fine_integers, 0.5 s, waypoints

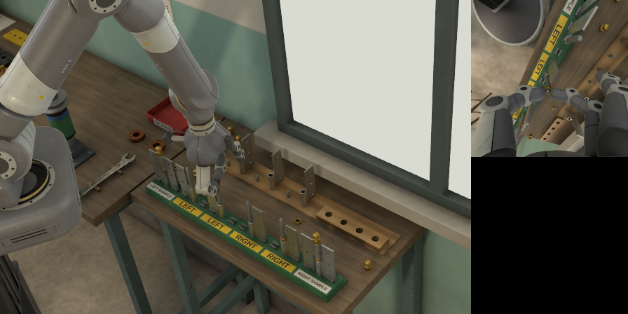R 461 92 140, 3 3 -100, 56 83 4, 8, tips 0 -19 158, 30 94 176, 0 12 161, -30 95 176. Camera 301 -1243 1365, 12 75 -65, 95 -28 -14
46106,9217,13959,9132,29887,556,767,0,-1891,15802,3034,9415,17582,0,1206,16063,-3034,9534,17608

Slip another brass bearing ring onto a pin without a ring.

46107,9191,11612,9133,29901,686,0,0,-1117,15389,3034,9425,17574,0,101,15451,-3034,9524,17616
